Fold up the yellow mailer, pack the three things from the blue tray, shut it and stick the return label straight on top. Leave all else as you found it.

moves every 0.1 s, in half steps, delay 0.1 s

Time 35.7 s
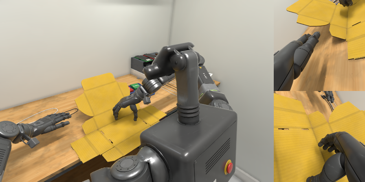C528 R493628415494600502400494502079t515499624i521594625m504594625r487595622l473594607e583572463 L418633387514593534465537414030t557397575i527357597m504347602r482355598l460377585e429605279

R515490522499466491500e523504503 L540444481495466503500
R511492515499476494500 L528462488497476502500
L513484495
hold
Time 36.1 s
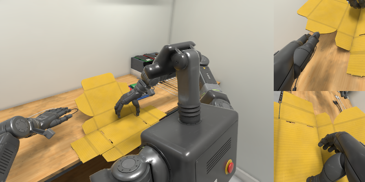C528 R495626419499600501401499483079t515499624i521594625m504594625r487595622l473594607e588573463 L423624383505594534483535408030t556396575i527357597m504347602r482355598l460377585e433599270

hold
R503498501
B496500500
B485500500
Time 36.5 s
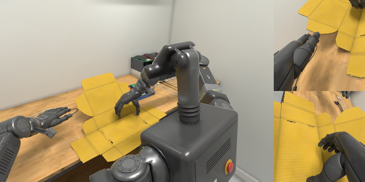C528 R496626420500600500402500480079t515499624i521594625m504594625r487595622l473594607e588573463 L424623383505594534485534407030t556396575i527357597m504347602r482355598l460377585e433599270

B470499501
B456499501
B446499501
B441499501
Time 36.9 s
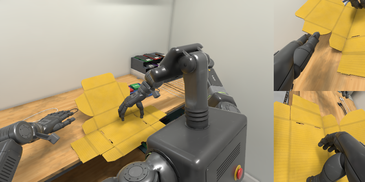C528 R503626412500600500402500480079t515499624i521594625m504594625r487595622l473594607e596573455 L430623375505594534485534407030t556396575i527357597m504347602r482355598l460377585e441599261

B442498501
B449498501
L500502507499500498500 B460499501
B475500501
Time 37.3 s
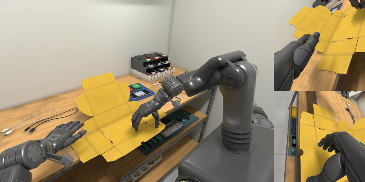C528 R519625393500600500402500480079t515499624i521594625m504594625r487595622l473594607e611574438 L447623356505594534485535407030t556396575i527357597m504347602r482355598l460377585e457599244

hold
hold
hold
hold
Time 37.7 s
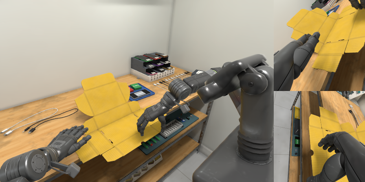C528 R523626389500600500402500480079t515499624i521594625m504594625r487595622l473594607e615574433 L451623351505594534486535407030t556396575i527357597m504347602r482355598l460377585e461600239

hold
hold
hold
hold
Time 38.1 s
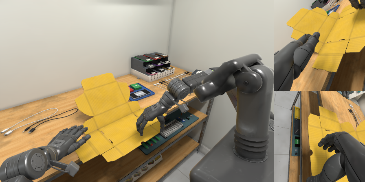C528 R523626389500600500402500480079t515499624i521594625m504594625r487595622l473594607e615573433 L451623351505594534486534407030t556396575i527357597m504347602r482355598l460377585e461599239

hold
Lt504502501i499502502m500502502
L503496498t520521513i496510511m500522516r501511510l500502503
Lt520550531i491523520m500575519r503552523l502523516
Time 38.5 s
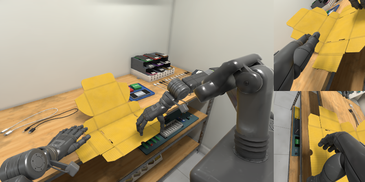C528 R523626389500600500402500480079t515499624i521594625m504594625r487595622l473594607e615574433 L451623352505594534486534407030t556397575i527357597m504347603r482355598l460377585e461599239

Lt496578545i491532522m501601485r506592501l512565513
Lt452590537i493527516m502579455r507587460l518578481
Lt446567519m502534455r505549447l513555458
Lt457539502l510519466
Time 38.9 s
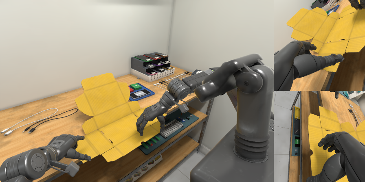C528 R523626389500600500402500480079t515499624i521594625m504594625r487595622l473594607e615574433 L451623351505594534486534407038t560473621i517389621m505450597r488448601l469443597e461599239

Lr500501489l504501488
Lt491506498m500500498l501500495
Ll500499497
Ll500499497
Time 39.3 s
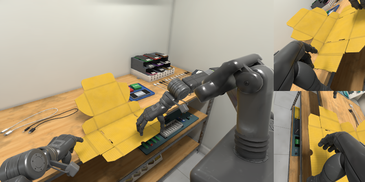C528 R523626389500600500402500480079t515499624i521594625m504594625r487595622l473594607e615574433 L451623351505594534486534407071t517511623i515394624m506457575r490460567l479461563e461599239

R495498507500496500500 L513498506500494500500t500490501i500511502
R478498526500490500500 L533498518498484501500t500485501i500516501
R465498543500484500500 L553498527498476501500t500486499i500516497
R459500554500480500500 L563498533498472501500t500489493i500512490
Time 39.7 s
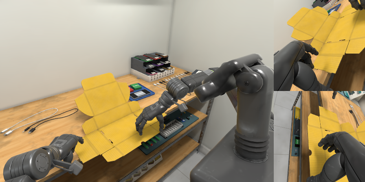C528 R521626391500600500403500477079t515499624i521594625m504594625r487595622l473594607e614574433 L453623353504594534490534407057t515503624i515405625m506457575r490460566l478461560e461599239

R457502553502478499500 L563498533500472500500t500488484i500511483
R457502553502478499500 L563498533500470500500t501484491i500509498m500500499r500500499
R456502551502480499500e459520501 L562500531499470498500t499501499i500499499m500500499
R457504553500480500500e458518499 L563502533499470498500t500499495i501500495m500499500
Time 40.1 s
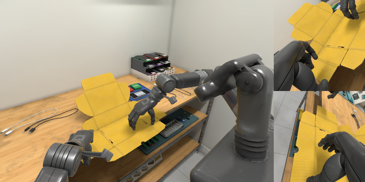C528 R513626401501600501407501464079t515499624i521594625m504594625r487595622l473594607e608579434 L464623359497594533507533406031t516485612i515421612m506457574r490460566l478460560e459600244

R457504550500480500500 L562504531500470500500t499493496i501509495m500500499l501500499
R458506552502478499500 L563506533500470500500t499502499i499499499m500500501l501500500
R458510552502478499500 L561508534500470500500t500501499i500500499
R457514550502480499500 L558510536500470500500t501492498i502508495m500500498r500499499l500500499e477512617
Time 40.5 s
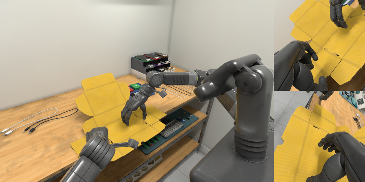C528 R504627411502600501412502452079t515499624i521594625m504594625r487595622l473594607e600583434 L476624365491595531525532409026t515481611i516425611m506456574r490460566l479460559e453603257

R459522549502480499500 L558512536500470500500t500502498i500498498m499500500r500500501l500501500e483510627
R460528544502480499500 L558516536500470500500t500497497i500502498m500500499r500499500
R472536535500482500500 L560522532497470499500t500505498i499494500m500500501r500500501l500500501
R485536518 L559526526497470499500
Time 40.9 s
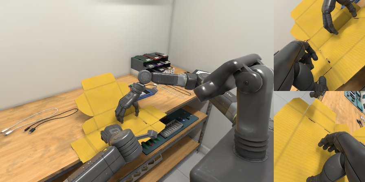C528 R496632420503600502420503440079t515499624i521594625m504594625r487595622l473594607e589588432 L486627372486595529543532415026t515482609i516425608m506456573r490460566l479461559e450605280

R497536506 L559530519498470501500m500500501
R502536499 L556538516498472501500e532522615
R503534498 L541550515501476502500e529510587
L516566516507486508500e517512541
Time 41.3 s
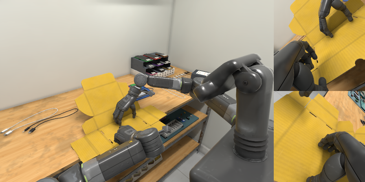C528 R493637423502600501423502437079t515499624i521594625m504594624r487595622l473594607e586593431 L496632376482595526556532424030t516484607i516422608m506456574r490460566l478461560e454609305

R503532501 L497564511509494508500e507520508
Rm501501502 L493540504506500506500
Rm501502502
Ri499501500
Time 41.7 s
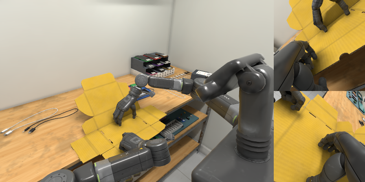C528 R493637423499600500422500437079t515499624i522593625m504593624r487595622l473594607e586594431 L499644378475593528561537430030t516484607i516422608m506456574r490460566l478461560e456612310

Rt500501500i499502500m500503502 L500498500
hold
Rm500504502
Ri498502500 L498498501
L496498500
Rm500505503
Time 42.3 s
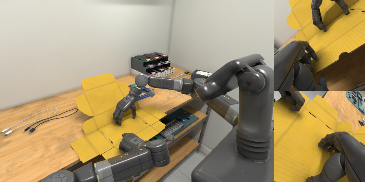C528 R493637423499600500423499437079t515499624i521594625m504593624r487595622l473594607e586594431 L499644378475593528561537430030t516484607i516422608m506456574r490460566l478461560e456612310

Rt499501500i499502500
Rt499502500 L498498501
Ri501500500m499506503
Ri501499500m499507503 L497498502
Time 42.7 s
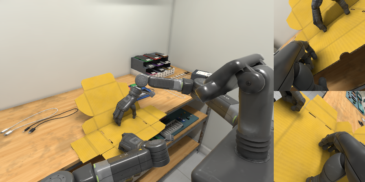C528 R493637423499600500422499437081t516498624i520596625m505593625r487595622l473594607e586594431 L498644378475593528561537430030t516484607i516422608m506456574r490460566l478461560e456612309

L486496515505500504500
Rt499503501i500499500 L473490529508500507500
R503532498m499507503 L475472528505500504500
Rm499508502 L484452516499500498500e496468500
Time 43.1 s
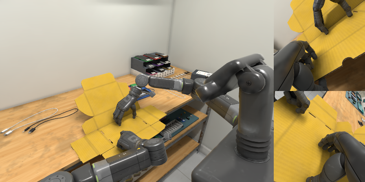C528 R493637423498600500422499437080t515499624i521595625m505593625r487595622l473594607e586594431 L496644381473592530560540431030t516484607i516422608m506456574r490460566l478461560e456612309

Rm498508502 L487440514493500492500e495456503
Rt498503500m498509502 L481438520490500490500
L471442530487498489500
Rm499509502 L465450539486500487500t500498498
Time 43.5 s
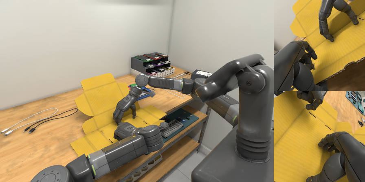C528 R493637423499600500422499437080t515499624i521594625m504593625r487595622l473594607e586594431 L493633385477594526561535429032t516486608i516422608m506456574r490460566l478461560e455606309

Rm499510502 L458466547485500486500
L456478551486500483500t500497498
L454494552484500484500t500497498
L456506548485500486500t500497498e505492513
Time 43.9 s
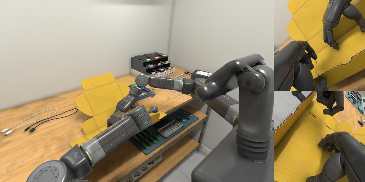C528 R493637423498600500422499437079t515500624i521594625m503594625r487595622l473594607e587594431 L486628393486598516564522427031t516486608i516422608m506456574r490460566l478461560e455601310

Rt499502500m500510502 L460518544487500489500
L467526535491500492500
L476532523494500494500
L486534512
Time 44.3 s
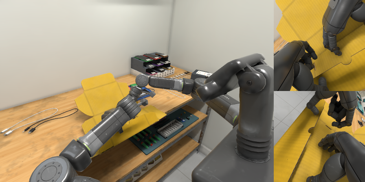C528 R493637423498600500422499437079t515500624i521594625m504594625r487595622l473594607e587594431 L480631400493599508565511425029t516484607i516422608m506456574r490460566l478461560e456601312

Rt499501500 L493528504
Rm500510501
Rt500500501
Rm501510501 Lt500501500
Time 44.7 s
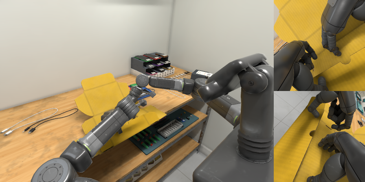C528 R493637423498600501422499437079t514500624i521594625m503594625r487595622l473594607e587594431 L479632401493599508565511425028t515482606i516422608m506456574r490460566l478461560e456602312

Rt501500500 Lt500502500
Rt501499500 L496512500
Rt501501500i500498500m501502500 L502494492502498503500t500503500
Rt501508501i500495501m501498501 L511480480502500503500
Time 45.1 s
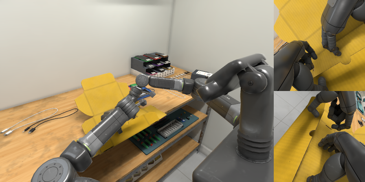C528 R493637423499600501422499437079t515501625i521594625m504594625r487595622l473594607e586594431 L479632401493599508565510425029t515483606i516422608m506456574r490460566l478461560e456602313

Rt501511501i500494501m500497501 L522474466502504503500
Rt500509501i500496501m500499501 L532478456501510502500t500502500e489486476
Rt500506500i500498500 L537486451500516500500e487490470
Rt500504500 L535492452500522500500e488496463
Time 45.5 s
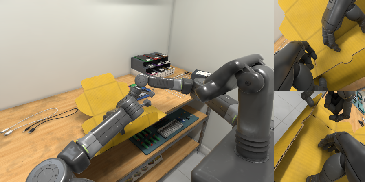C528 R493637423499600500422500437077t515501625i521592626m504593625r487595622l473594607e586594431 L483628396492599509563512424031t516485607i516422608m506456574r490460566l478461560e455600311

Rt500503500i500499500m500500501 L531494454500528500500e488502459
L520490454500532500500e484500444
Rt500502500i500500501m500501501 L496480454502536499500t500499500
Rt500501500 L473466453504538500500
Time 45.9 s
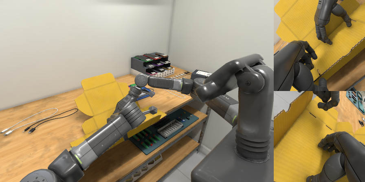C528 R493637423500600500422500437076t515501625i521592625m504592624r487595622l473594607e586594431 L489626386494599511547513413031t516485607i516422608m506456574r490460566l478461560e452600303

Ri500501500 L462462450504540500500
L461464449504540500500
L461470449503540498500
Rt499500500 L463476448504538500500
